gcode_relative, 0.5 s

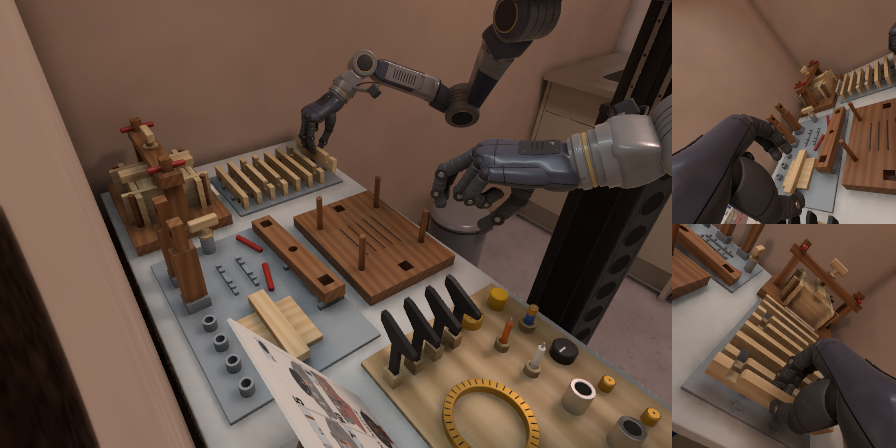R 483 -407 64, 19 4 -98, 96 21 19, 7, tips 15 36 124, 24 57 126, 7 58 125, -10 40 60, -21 39 54. L 472 184 244, 29 -29 -91, -67 62 -41, 46, tips 15 -16 124, 24 -78 125, 6 -78 125, -10 -40 66, -22 -40 59. Base. Camera 788 543 549, -29 -75 -59, -93 36 0

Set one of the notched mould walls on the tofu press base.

T1 G91 G1 X13.7 Y79.9 Z34.3 A-0.4 B0.8 C0.0 S0.0
T1 M100 (ring) -0.9 1.6 -3.1
T1 M100 (little) -0.6 1.9 -3.5
T2 G91 G1 X-8.6 Y19.2 Z10.7 A-1.9 B-3.4 C-2.0 S46.7
T2 M100 (little) -0.2 0.6 1.2
